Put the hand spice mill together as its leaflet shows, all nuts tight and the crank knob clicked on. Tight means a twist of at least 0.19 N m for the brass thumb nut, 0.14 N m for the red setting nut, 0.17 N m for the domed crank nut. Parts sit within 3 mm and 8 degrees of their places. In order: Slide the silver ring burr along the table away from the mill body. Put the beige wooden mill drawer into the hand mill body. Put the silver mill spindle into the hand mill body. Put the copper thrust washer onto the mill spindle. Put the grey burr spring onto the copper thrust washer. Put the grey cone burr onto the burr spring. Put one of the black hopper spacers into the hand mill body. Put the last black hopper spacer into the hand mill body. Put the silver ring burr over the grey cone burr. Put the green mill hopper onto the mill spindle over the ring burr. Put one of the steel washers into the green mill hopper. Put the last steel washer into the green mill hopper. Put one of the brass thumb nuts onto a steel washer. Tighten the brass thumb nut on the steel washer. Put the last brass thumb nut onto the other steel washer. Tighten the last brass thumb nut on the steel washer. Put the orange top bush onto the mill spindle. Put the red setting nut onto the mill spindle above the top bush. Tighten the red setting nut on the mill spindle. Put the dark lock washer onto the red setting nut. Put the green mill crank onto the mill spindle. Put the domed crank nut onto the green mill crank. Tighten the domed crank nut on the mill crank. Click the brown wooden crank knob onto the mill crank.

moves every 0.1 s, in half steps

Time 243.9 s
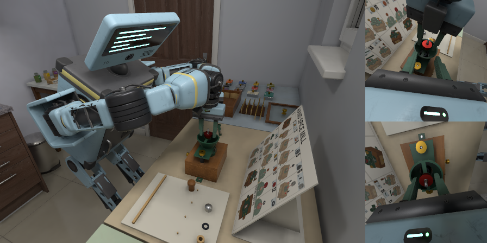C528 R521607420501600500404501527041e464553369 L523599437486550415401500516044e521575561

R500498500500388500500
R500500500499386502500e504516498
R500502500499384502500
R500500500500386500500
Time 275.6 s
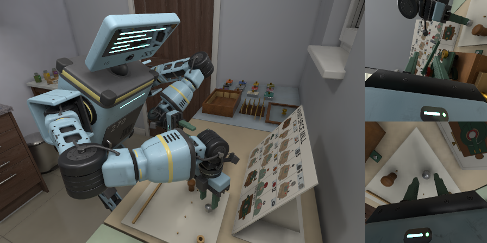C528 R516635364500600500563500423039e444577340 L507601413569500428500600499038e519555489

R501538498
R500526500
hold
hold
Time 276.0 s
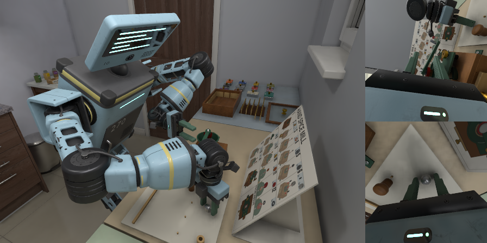C528 R516641364500600500561500420039e444580340 L507601413569500428500600499038e519555489

R500500500
R500500500500500500474
hold
hold
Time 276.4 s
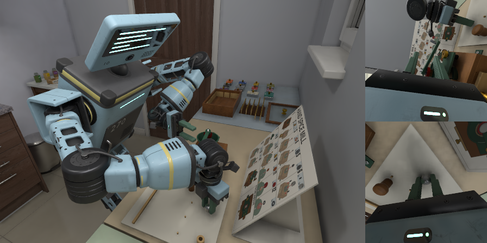C528 R516641364500600500561500420023e444580340 L507601413569500428500600499038e519555489

hold
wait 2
R500480500
R500456500e496472499
R500420500498498499500e497456500
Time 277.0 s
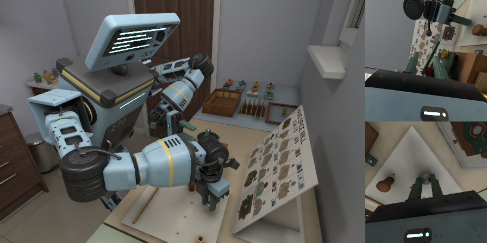C528 R516637363500600500561500420023e444577340 L507601413569500428500600499038e519555489

R499396507500490500500e502452504
R501392524500466500500e505450509
R504400542500438500500
R506424556500416500500
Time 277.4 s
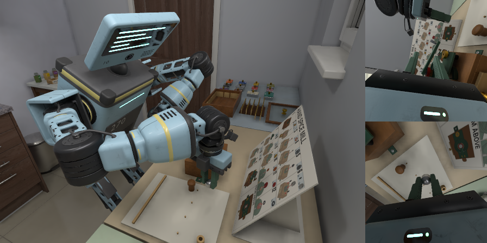C528 R517615368501600500578499438023e445567342 L507601413569500428500600499038e519555489

R505454563500404503500
R505466566499398502500e527484527
R506468569500396500500e530484530
R506470569500398500500e527484530
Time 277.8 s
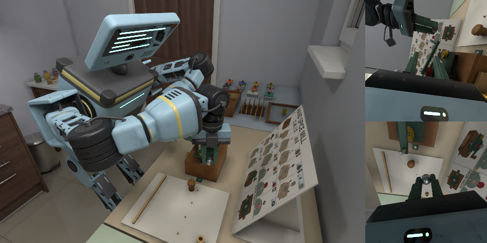C528 R518606382500600500600500507023e451564348 L507601413569500428500600500038e519555489

R506468569500396500500
R507470568500396500500
R507468568502396501500
R505468566500396500500e528486538
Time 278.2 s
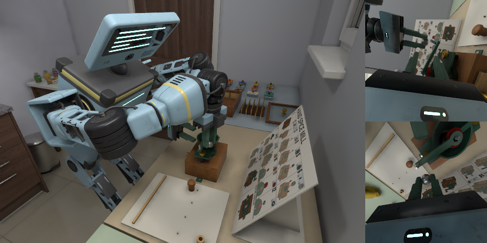C528 R519599397500600500567500574023e458562355 L507601413569500428500600499038e519555489

R506468569501396498500e527484540
R506468569500398500500e526482544
R507470568500398500500e522470546
R506470562500402500500e517472542
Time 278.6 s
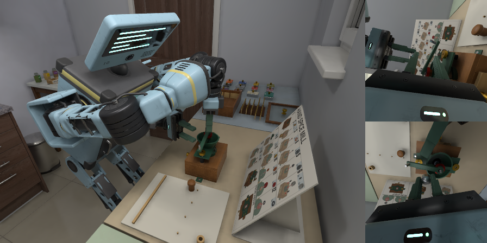C528 R521593411500600499497501600023e463557365 L507601413569500428500600500038e519555489

R504472555501414498500e518480541
R503492538500440500500e514498527
R504504521500466500500e507502513
R501506508e502506501
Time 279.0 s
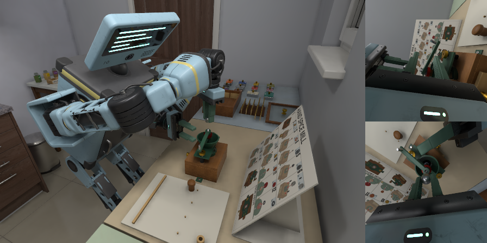C528 R521590420501600500453501588023e466555371 L507601413569500428500600499038e519555489

Re500506497
R500500500500500500500
hold
hold
